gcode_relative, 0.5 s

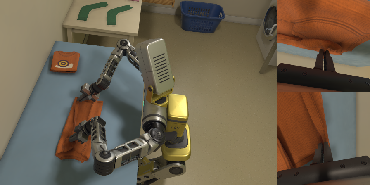R 492 -157 30, 66 1 -75, 75 0 66, 5. L 473 151 48, 68 0 -73, 0 100 0, 5. Base. Camera 183 1096 1368, -2 -72 -70, -99 -6 10

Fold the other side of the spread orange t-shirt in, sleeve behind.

T1 G91 G1 X-2.2 Y0.1 Z-2.6 A-0.2 B-0.6 C0.0 S5.8
T2 G91 G1 X-6.2 Y0.3 Z-9.5 A0.3 B-0.4 C0.0 S6.8
